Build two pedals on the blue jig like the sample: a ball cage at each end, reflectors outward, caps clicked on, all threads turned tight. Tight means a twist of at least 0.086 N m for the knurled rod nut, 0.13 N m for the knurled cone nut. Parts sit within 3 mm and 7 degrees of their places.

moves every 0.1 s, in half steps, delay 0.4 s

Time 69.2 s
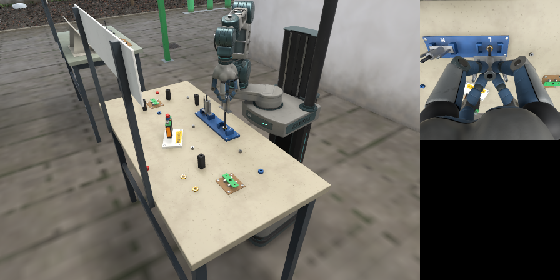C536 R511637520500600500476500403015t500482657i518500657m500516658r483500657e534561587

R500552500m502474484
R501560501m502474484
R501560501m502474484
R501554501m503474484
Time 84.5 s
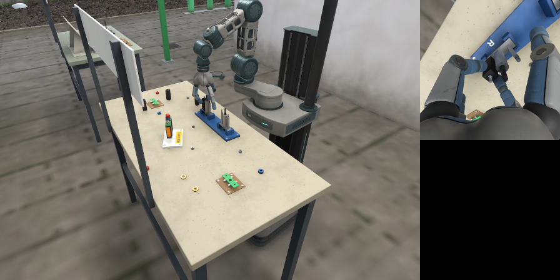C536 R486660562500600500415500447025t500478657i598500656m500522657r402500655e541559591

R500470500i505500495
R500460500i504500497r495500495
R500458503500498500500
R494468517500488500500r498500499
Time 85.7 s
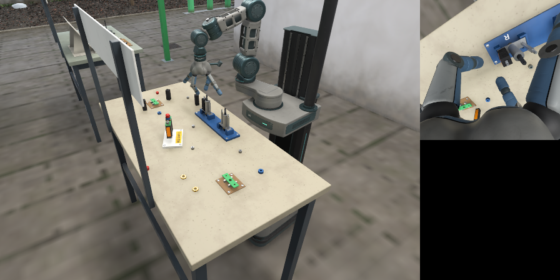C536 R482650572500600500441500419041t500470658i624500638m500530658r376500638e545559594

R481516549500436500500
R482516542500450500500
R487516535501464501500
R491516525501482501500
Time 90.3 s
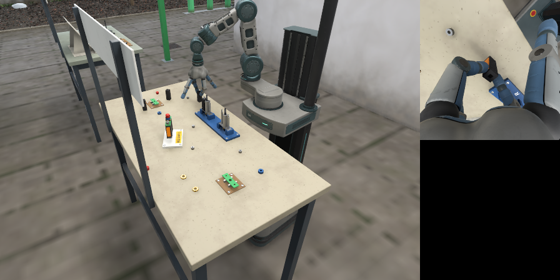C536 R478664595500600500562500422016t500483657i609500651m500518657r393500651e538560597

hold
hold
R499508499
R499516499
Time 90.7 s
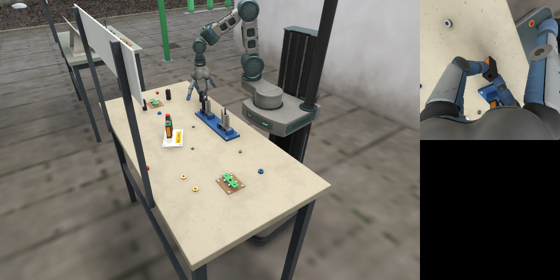C536 R480665595500600500573500432016t500483657i609500650m500518657r398500654e540560598

R500518500
R500516500e493504507
hold
R501502501
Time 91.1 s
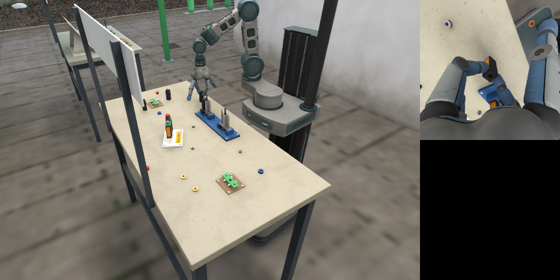C536 R480666595500600500573500432016t500483657i609500650m500518657r402500656e540560598

hold
hold
Rt500508496m500485492
Rt500503499m500495498
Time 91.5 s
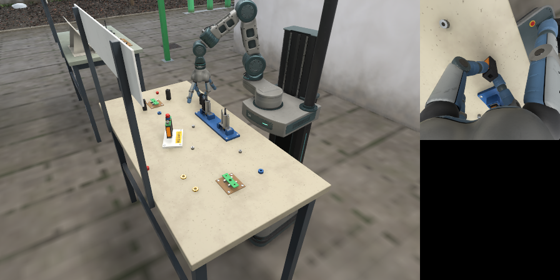C536 R480669595500600500573500432016t500483657i609500650m500518657r402500656e538560599

Rt500499500m500501500
Rt500497500m500503500
Rt500495500m500505500
Rt500492500i507500495m500507500r487500493
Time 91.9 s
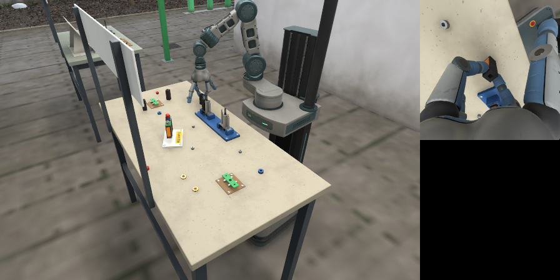C536 R480669595500600500573500432016t500483657i609500650m500518657r402500656e538560599

Ri511500492m500505500r482500489
Rr482500488
R500498500i509500492r486500489
R500486500r489500491
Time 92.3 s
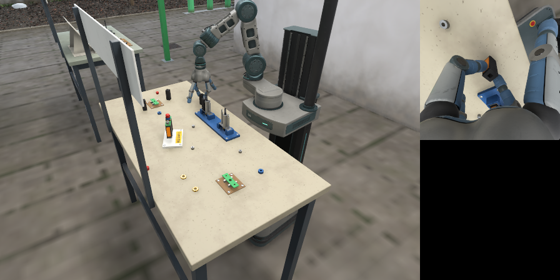C536 R480669595500600500573500432027t500478657i610500650m500523658r401500655e538560599

R500472500i505500496
R500456500i503500497r495500496
R500448500
R500456500
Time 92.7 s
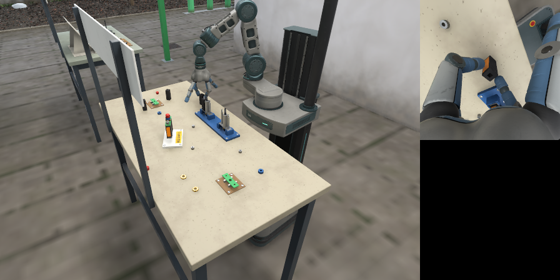C536 R480668595500600500573500432034t500474657i621500641m500526658r381500642e539560599

R500472500
R500488500
hold
hold
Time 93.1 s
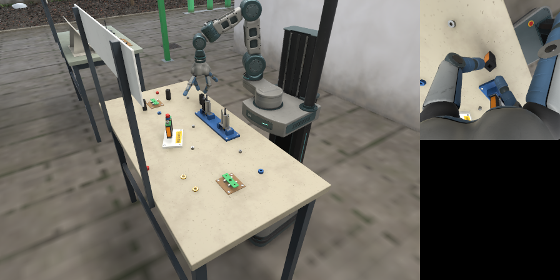C536 R480659595500600500573500432034t500474657i624500639m500526658r376500638e543559599

hold
R499494499500508500500t500496500m500504500
R499490499501520499500
R500492500503540497500
R500496500503560497500
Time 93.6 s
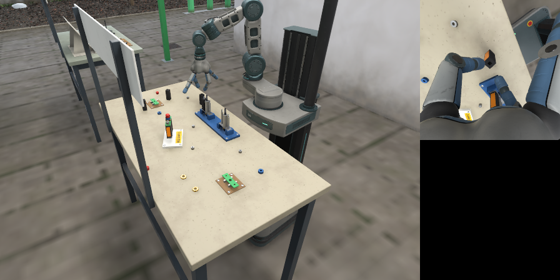C536 R480656595500600500573500432034t500473657i624500638m500526658r376500638e545559599

R500498500501578496500
R500496500502588493500
R499496499502592493500
R499498499502592493500
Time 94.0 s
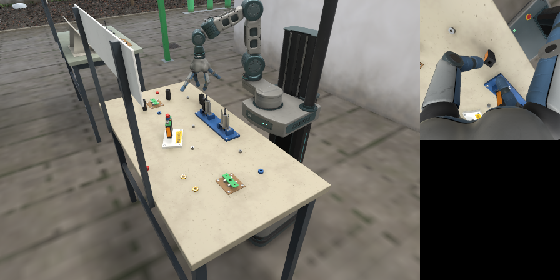C536 R480655595501600501551500414041t500470657i624500638m500530658r376500638e545559598

R501500501499592493500
R501502501497592494500
R501502499497592494500e496502507
R500502500494592494500
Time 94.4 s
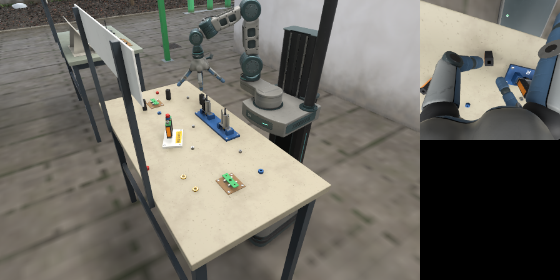C536 R480654595507600499486500401042t500470657i624500638m500530658r376500638e542559597

R503502503493592496500
R501502501494592497500
R501502499493592498500
R503502500493592498500
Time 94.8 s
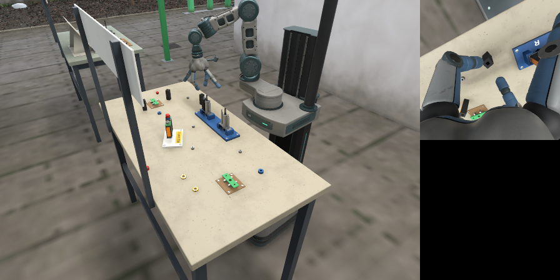C536 R480654595508599493432500427042t500470657i624500638m500530658r376500638e541559597

R501500501493592501500
R500500500493592501500
R503502500493592501500
R503502500494592503500e543504487
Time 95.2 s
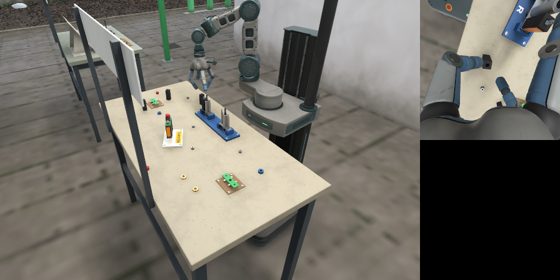C536 R481655595502599484401500487042t500470657i624500638m500530658r376500638e543559597

R501502499496594504500
R501502499494594506500e549506502
R501502499497592506500e549504519
R504502501497592506500e541504528
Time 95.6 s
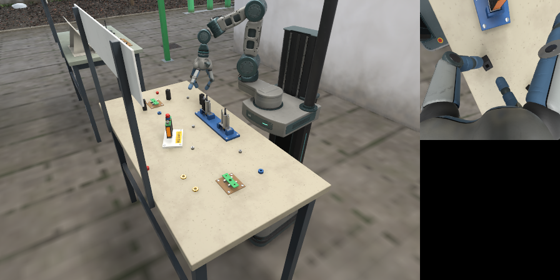C536 R481655595489598483415500553042t500470657i624500638m500530658r376500638e549559594

R503502497498592507500e528504532
R501502496501590507500e509502533
R500502497501588507500e488496528
R499502496501582507500e469492519
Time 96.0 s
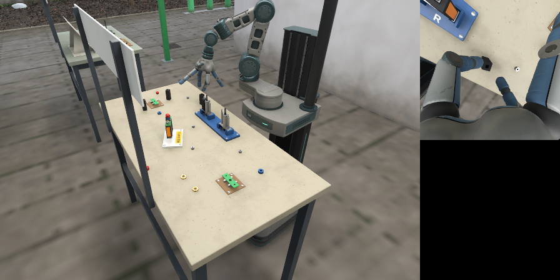C536 R481656595475597494478500598042t500470657i624500638m500530658r376500638e561561596

R499502496501568504500
R500502497503552503500
R499504499503536503500
R499504499501524501500
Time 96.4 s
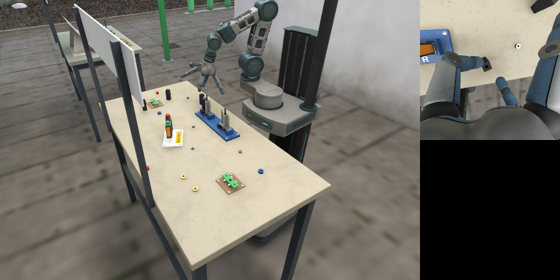C536 R481656595472595511535500594042t500470657i624500638m500530658r376500638e562560601

hold
R501500499500502500500
hold
R500500500
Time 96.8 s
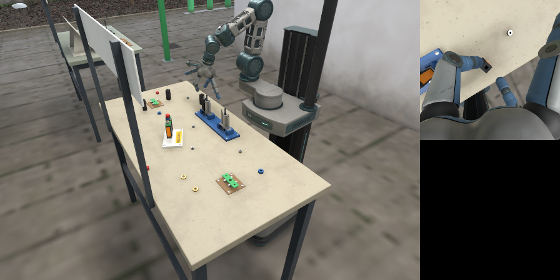C536 R481657595475595521566500575042t500470657i624500638m500530658r376500638e555560601

R499504499
R500514500
R501526501
R500540500
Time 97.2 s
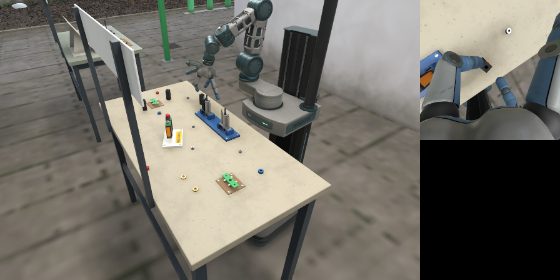C536 R481657595476595522568500573042t500470657i624500638m500530658r376500638e554559600

R501548499
R501542499
R501528501
R500514500
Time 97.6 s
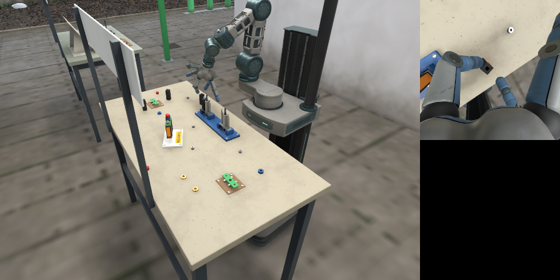C536 R481661595476595522568500573042t500470657i624500638m500530658r376500638e553559599

hold
hold
hold
Rt500505500m500494500
